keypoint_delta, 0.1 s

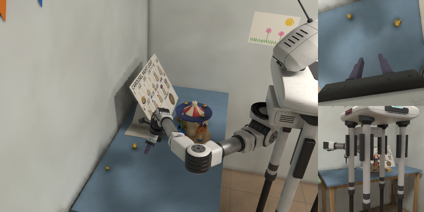R -31 979 1228, -29 95 8, 24 -1 97, 43. Base. Camera 1912, 1 51 86, 100 -3 0

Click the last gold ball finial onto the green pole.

R452517491499500498495500499 B500500500
